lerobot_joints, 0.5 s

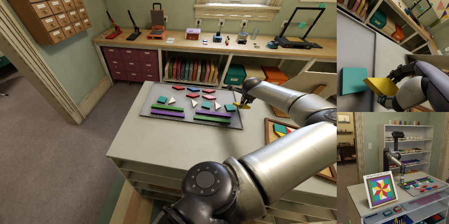R joints 59 129 93 88 73 53 -107, 118 -706 68, 0 0 -100, -14 -99 0, 30, tips 13 18 104, 21 60 106, 6 60 105, -8 36 47. Torso joints 782. Base. Head -50 47. Camera 100 -64 555, 44 -52 -73, -77 -64 0
{"j1.pos": 58.9, "j2.pos": 129.2, "j3.pos": 93.2, "j4.pos": 88.3, "j5.pos": 73.2, "j6.pos": 52.7, "j7.pos": -107.0, "grip.pos": 37, "thumb_x.pos": 12.7, "thumb_y.pos": 17.9, "thumb_z.pos": 104.4, "index_x.pos": 20.5, "index_y.pos": 60.1, "index_z.pos": 105.6, "middle_x.pos": 5.5, "middle_y.pos": 60.3, "middle_z.pos": 105.2, "ring_x.pos": -8.3, "ring_y.pos": 35.7, "ring_z.pos": 47.3, "t1.pos": 781.9, "forward.pos": 0.0, "left.pos": 0.0, "turn_left.pos": 0.0, "pan.pos": -50.1, "tilt.pos": 47.0}

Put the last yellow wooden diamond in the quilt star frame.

{"j1.pos": 68.9, "j2.pos": 136.1, "j3.pos": 81.3, "j4.pos": 71.5, "j5.pos": 83.6, "j6.pos": 45.4, "j7.pos": -129.7, "grip.pos": 18, "thumb_x.pos": 13.6, "thumb_y.pos": 32.4, "thumb_z.pos": 101.0, "index_x.pos": 19.6, "index_y.pos": 52.1, "index_z.pos": 104.1, "middle_x.pos": 5.1, "middle_y.pos": 52.9, "middle_z.pos": 102.5, "ring_x.pos": -8.3, "ring_y.pos": 35.3, "ring_z.pos": 47.7, "t1.pos": 781.8, "forward.pos": 0.1, "left.pos": 0.0, "turn_left.pos": 0.0, "pan.pos": -50.1, "tilt.pos": 47.0}
